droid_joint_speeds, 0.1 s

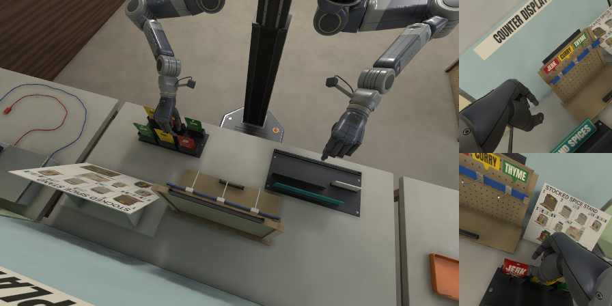R joints 74 71 -103 112 36 -49 67, 499 -233 154, 14 24 -96, 98 -16 11, 5, tips 15 32 125, 16 61 125, 6 44 75, -10 40 66, -21 39 60. L joints 86 98 -98 114 62 -21 37, 515 293 296, 41 -10 -91, -88 23 -42, 9, tips 15 -30 124, 15 -64 126, 6 -44 74, -10 -40 66, -22 -39 60. Torso joints 594. Base. Camera 870 99 874, -42 -13 -90, -29 96 0

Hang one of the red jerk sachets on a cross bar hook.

[0.05, -0.18, -0.14, -0.12, -0.19, 0.13, -0.04, 0.95, 0.000, 0.000, 0.000, 0.000, 0.000, 0.000, 0.000, 0.000, 0.000, 0.000, 0.000, 0.000, 0.000, 0.000, 0.000, 0.00, 0.00, 0.00, 0.00, 0.00, 0.00, 0.00, 0.91, 0.000, 0.000, 0.000, 0.000, 0.000, 0.000, 0.000, 0.000, 0.000, 0.000, 0.000, 0.000, 0.000, 0.000, 0.000, 0.000, 0.000, 0.000, 0.00]
